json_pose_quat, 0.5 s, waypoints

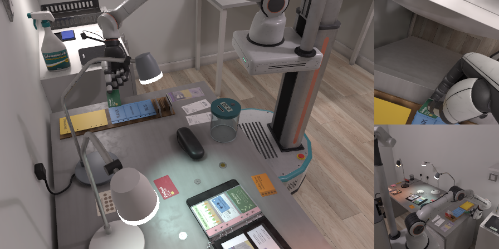R 778 121 49, 7 91 -42, -5 -41 -91, 0, tips 22 60 176, 23 77 177, 10 63 90, -14 61 80, -31 59 72. Base. Camera 618 1254 809, -11 -74 -66, -99 16 -1
{"arm": {"position": [0.778, 0.121, 0.049], "rotation": [0.540, -0.841, 0.038, -0.016], "gripper": 0.000, "thumb": [0.022, 0.060, 0.176], "index": [0.023, 0.077, 0.177], "middle": [0.010, 0.063, 0.090], "ring": [-0.014, 0.061, 0.080], "little": [-0.031, 0.059, 0.072]}, "base": [0.000, 0.000, 0.000]}

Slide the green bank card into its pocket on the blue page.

{"arm": {"position": [0.778, 0.122, 0.046], "rotation": [0.541, -0.840, 0.038, -0.016], "thumb": [0.022, 0.067, 0.173], "index": [0.024, 0.070, 0.175], "ring": [-0.014, 0.060, 0.080], "little": [-0.030, 0.059, 0.073]}}
